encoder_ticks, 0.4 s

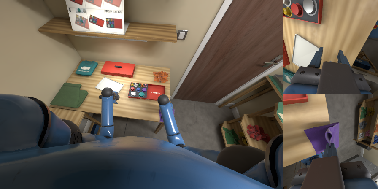R joints -21 -2 106 -22 -111 14, 403 -176 92, 0 -37 -93, 0 -93 37, 3. L joints 13 -4 112 3 -93 -102, 454 287 101, 26 0 -97, -97 0 -26, 51. Torso joints 756. Base. Camera 96 9 866, 50 7 -86, 14 -99 0
1813,2031,3252,1803,789,2207,3,2191,1998,3322,2083,992,888,51,756,0,0,2048

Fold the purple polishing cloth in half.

1696,2082,3105,1699,779,2313,0,2191,1998,3322,2083,992,888,51,756,0,0,2048
